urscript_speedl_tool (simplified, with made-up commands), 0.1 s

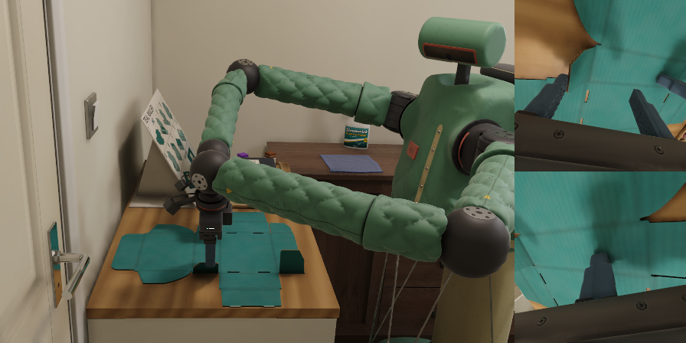R -90 632 1273, 2 90 -43, -6 43 90, 0. L -80 575 1112, -2 95 30, -6 -30 95, 81. Camera 647, 1 33 94, 100 -4 0

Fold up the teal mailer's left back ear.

right: speedl(in_tool([-0.001, 0.003, -0.003, 0.00, 0.00, 0.00]), a=5)
right: rq_move(255)
left: speedl(in_tool([-0.006, 0.133, 0.016, 0.00, 0.00, 0.00]), a=5)
left: rq_move(70)
